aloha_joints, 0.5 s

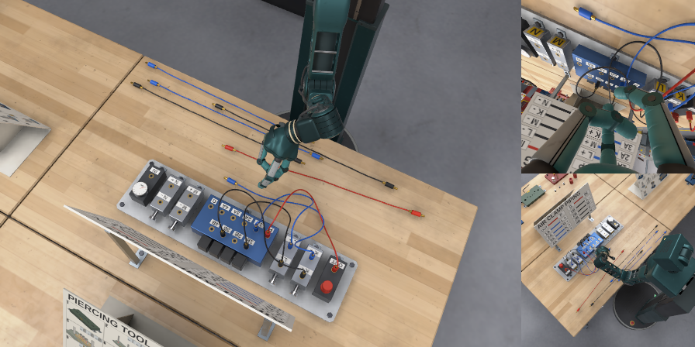R joints -24 14 120 -62 -113 -78, 505 33 157, 61 -14 -78, 19 98 -2, 29, tips 0 29 106, 17 10 152, -17 10 152. Torso joints 690. Base. Camera 975 245 1233, -40 -19 -90, -46 89 2
[-0.421, 0.236, 2.095, -1.081, -1.978, -1.358, 0.20, 0.000, 0.029, 0.106, 0.017, 0.010, 0.152, -0.017, 0.010, 0.152, 0.690, 0.000, 0.000, 0.000]

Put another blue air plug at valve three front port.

[-0.386, 0.349, 1.523, -1.361, -1.955, -1.576, 0.20, 0.000, 0.030, 0.106, 0.018, 0.010, 0.152, -0.017, 0.010, 0.152, 0.690, 0.000, 0.000, 0.000]
